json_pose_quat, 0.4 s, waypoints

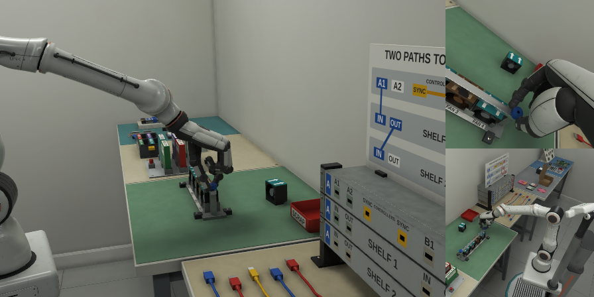R 618 -86 103, 4 -1 -100, 98 -21 4, 0, tips 6 50 176, 36 79 178, 9 63 108, -13 56 96, -30 57 85. Base. Camera 120 -1239 530, 41 88 -25, 90 -43 -4
{"arm": {"position": [0.618, -0.086, 0.103], "rotation": [0.015, 0.777, 0.630, 0.013], "gripper": 0.000, "thumb": [0.006, 0.050, 0.176], "index": [0.036, 0.079, 0.178], "middle": [0.009, 0.063, 0.108], "ring": [-0.013, 0.056, 0.096], "little": [-0.030, 0.057, 0.085]}, "base": [0.000, 0.000, 0.000]}

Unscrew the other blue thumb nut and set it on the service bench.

{"arm": {"position": [0.619, -0.087, 0.102], "rotation": [0.015, 0.776, 0.630, 0.013], "gripper": 0.006, "thumb": [0.006, 0.046, 0.176], "index": [0.038, 0.085, 0.178], "middle": [0.009, 0.063, 0.107], "ring": [-0.013, 0.056, 0.095]}}
